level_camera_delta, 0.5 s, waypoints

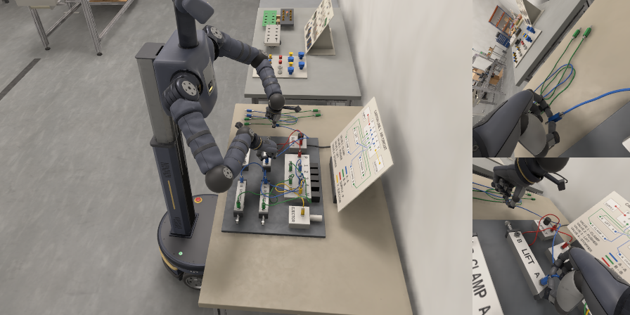R 89 1177 1323, 4 100 5, 90 -6 42, 0, tips 17 37 106, 19 55 108, 7 45 64, -10 43 56, -22 42 51. L 136 1210 1607, -19 98 -5, -16 -8 -98, 2, tips 18 -34 106, 19 -58 108, 7 -45 62, -10 -42 56, -22 -42 51. Base. Camera 1250, -3 66 75, 100 4 0

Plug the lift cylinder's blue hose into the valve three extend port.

R500494500500500500511t500489501i499511499m499498509r500498509l501498508 L490488509500540495498t500492497i501509495m500500500r500500500l501500500 B500500500
